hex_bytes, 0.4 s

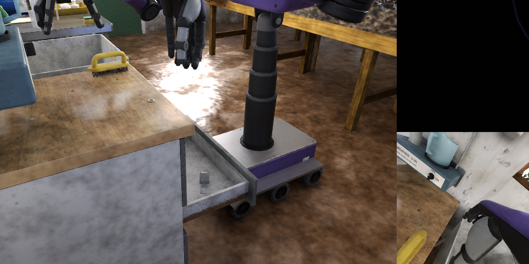R -489 270 1267, 0 100 0, -88 0 -48, 168, tips 26 -18 216, 37 182 218, 7 183 219, -22 184 213, -49 181 180. L -34 298 938, -10 90 -42, -24 -43 -87, 83, tips 26 -28 218, 37 -137 219, 7 -137 219, -22 -138 213, -48 -142 191. Camera 1312, 0 51 86, 100 0 0

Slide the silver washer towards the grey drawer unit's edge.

80080080080080080000080080080080080080080080080080080080080080080060D69B9C3678531D1E813800800800800800800800800800800800800800800800
